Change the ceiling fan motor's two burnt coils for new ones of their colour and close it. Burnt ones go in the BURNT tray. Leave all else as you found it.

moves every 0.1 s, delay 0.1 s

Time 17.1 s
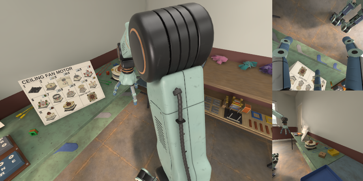C540 R494610375500600501445500416142t500418647i571541647m429541647e515516296 E443540

hold
R500497500
R500493500
R500490500
R500487500
R500487500
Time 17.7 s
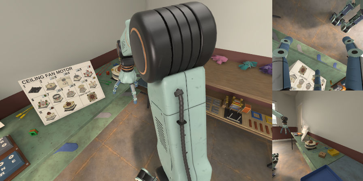C540 R493607375500600501445501416142t500418647i571541647m429541647e515516295 E443540

R500489500
R500493500
hold
hold
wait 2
B501498500
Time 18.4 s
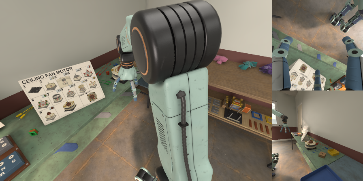C540 R494603375500600501445500416142t500418647i571541647m429541647e516515294 E443540

B502495500
B504493500
B505491500
B506489500
B507487500
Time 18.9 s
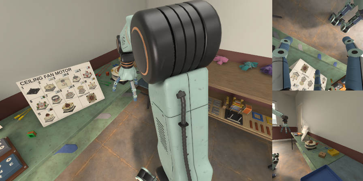C540 R494603375500600501445501416142t500418647i571541647m429541647e516515293 E443540

B508486500
B509484500
B510481500
R500500501 B511479500
B511478500
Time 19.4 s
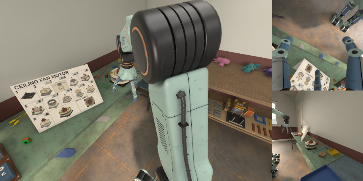C540 R494602375500600501445501416142t500418647i571541647m429541647e516515294 E443540

B512476500
B514474500
B515472500
B515471500
B516470500
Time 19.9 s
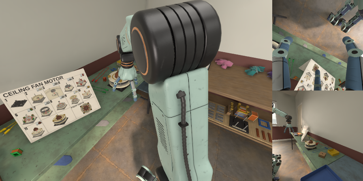C540 R494602375500600501445501416142t500418647i571541647m429541647e516515294 E443540

B517468500
B517467500
B518466500
B519465499
B519464499
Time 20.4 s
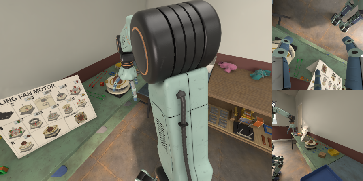C540 R493602375500600501445501416142t500418647i571541647m429541647e515515292 E443540

B519463500
B520462500
B521461500
B521460500
B521461500
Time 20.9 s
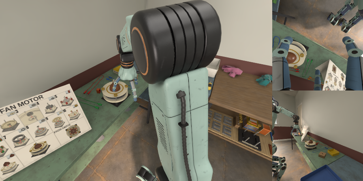C540 R494603375500600501445501416142t500418647i571541647m429541647e516515292 E443540

B521460500
B521460500
B521459500
B521460500
B521460500
